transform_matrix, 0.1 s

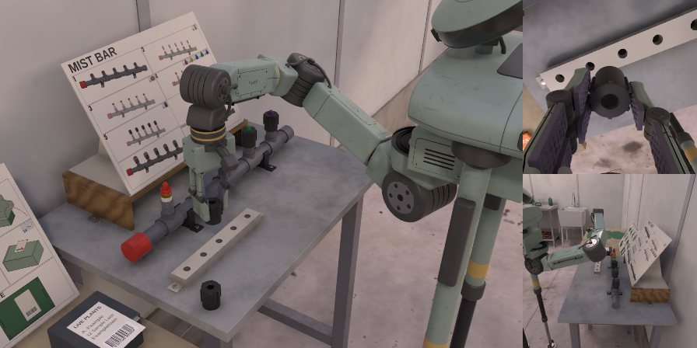R 542 263 129, -1 0 -100, -37 -93 0, 36. Base. Camera -69 1019 798, 47 -71 -53, -83 -55 0
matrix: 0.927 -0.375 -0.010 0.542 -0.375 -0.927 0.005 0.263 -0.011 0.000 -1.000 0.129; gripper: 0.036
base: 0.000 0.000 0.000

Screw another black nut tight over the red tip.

matrix: 0.998 -0.063 -0.003 0.585 -0.063 -0.998 0.005 0.263 -0.003 -0.005 -1.000 0.162; gripper: 0.027
